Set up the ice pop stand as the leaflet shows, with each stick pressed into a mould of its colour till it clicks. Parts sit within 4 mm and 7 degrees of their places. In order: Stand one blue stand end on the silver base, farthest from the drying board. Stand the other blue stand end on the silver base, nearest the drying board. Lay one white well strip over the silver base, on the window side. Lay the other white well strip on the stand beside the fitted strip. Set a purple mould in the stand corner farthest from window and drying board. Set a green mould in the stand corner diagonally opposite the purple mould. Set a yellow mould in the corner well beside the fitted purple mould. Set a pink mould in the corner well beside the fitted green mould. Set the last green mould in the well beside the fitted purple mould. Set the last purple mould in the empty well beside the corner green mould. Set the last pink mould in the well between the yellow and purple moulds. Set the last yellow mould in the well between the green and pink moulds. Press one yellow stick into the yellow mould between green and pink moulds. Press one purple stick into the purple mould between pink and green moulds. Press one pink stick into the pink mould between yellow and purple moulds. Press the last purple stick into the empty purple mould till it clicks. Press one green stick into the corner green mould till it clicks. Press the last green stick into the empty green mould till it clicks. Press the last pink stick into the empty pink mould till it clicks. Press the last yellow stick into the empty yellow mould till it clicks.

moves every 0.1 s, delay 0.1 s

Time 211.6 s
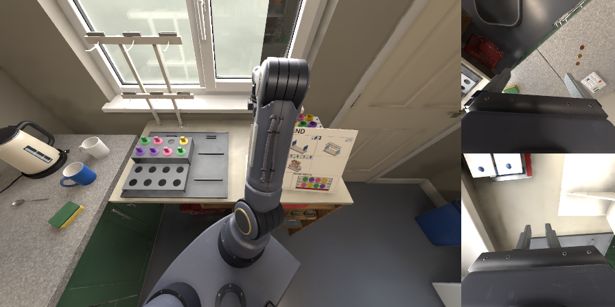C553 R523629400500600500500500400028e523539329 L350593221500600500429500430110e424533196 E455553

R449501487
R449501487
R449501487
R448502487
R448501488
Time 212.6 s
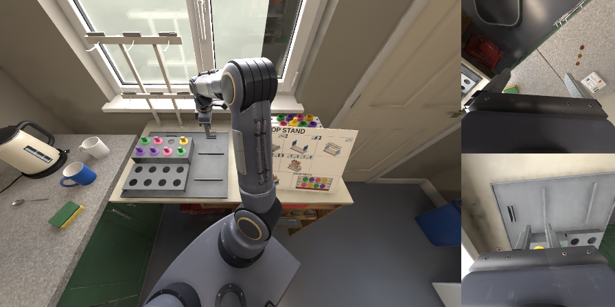C553 R466631387500600500499500400028e505540328 L350593220500600500429500430110e425533196 E455553

R449501487
R450501487
R450501487
R448502488
R450502488
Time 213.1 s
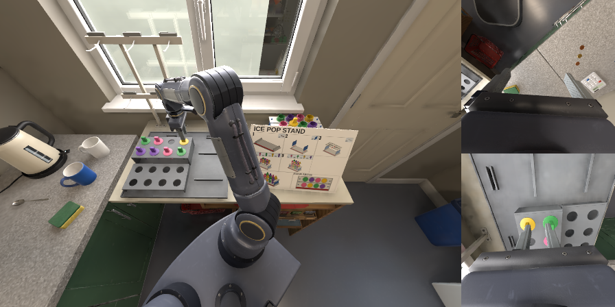C553 R437632381500600500499500400028e487545328 L350593220500600500429500430110e425533196 E455553

R450501488
R449501487
R451502488
R454502489
R463501491500501501500
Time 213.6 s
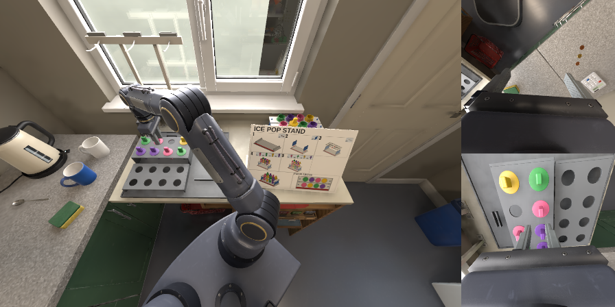C553 R412633375501600500500500400028e473554327 L350593220500600500429500430110e425533196 E455553

R477500494
R490499497
hold
hold
R501500500
R501501500
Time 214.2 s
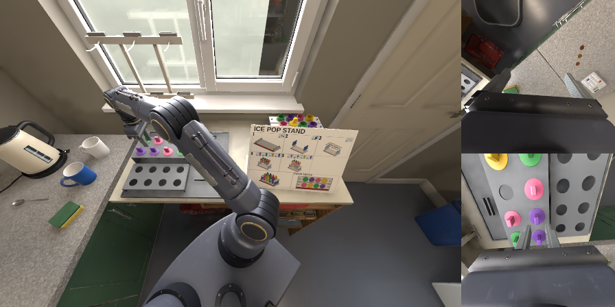C553 R403634373500600500499500400028e465561327 L350593220500600500429500430110e425533196 E455553

R502506500500498500500
R502513501500497500500
R502520501
R501524500500499500500
R501523499
